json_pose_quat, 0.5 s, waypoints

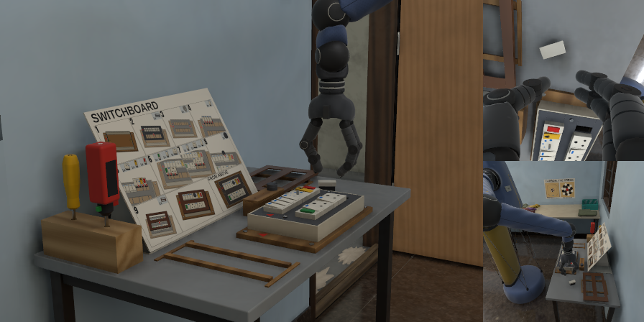R 670 -469 82, 0 0 -100, -100 -7 0, 39, tips 0 -32 177, 15 28 178, -15 30 178. Camera 136 995 467, 46 -86 -23, -88 -47 -2
{"arm": {"position": [0.670, -0.469, 0.082], "rotation": [0.001, 0.732, -0.681, -0.001], "gripper": 0.039, "thumb": [0.000, -0.032, 0.177], "index": [0.015, 0.028, 0.178], "middle": [-0.015, 0.030, 0.178]}}

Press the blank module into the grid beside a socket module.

{"arm": {"position": [0.696, -0.514, 0.079], "rotation": [-0.002, 0.835, -0.550, 0.000], "gripper": 0.052, "thumb": [0.000, -0.038, 0.177], "index": [0.015, 0.037, 0.178], "middle": [-0.015, 0.037, 0.178]}}
